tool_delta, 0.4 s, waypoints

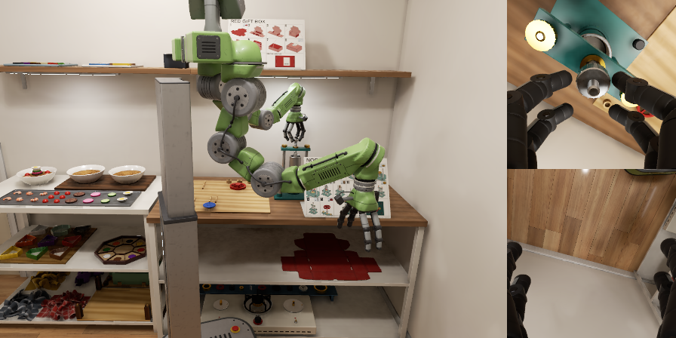R 325 508 959, 0 100 0, -32 0 95, 126, tips 18 -74 147, 18 74 147, -18 74 147, -18 -74 147. L 227 420 1886, -1 100 0, -83 -1 -56, 37, tips 19 26 146, 18 -26 147, -18 -26 147, -18 26 146. Base. Camera 1522, 0 30 95, 100 -1 0

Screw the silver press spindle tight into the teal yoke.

R500500500 L504510500500500428499t500500500i500500500m500500500r500500500 B500500500
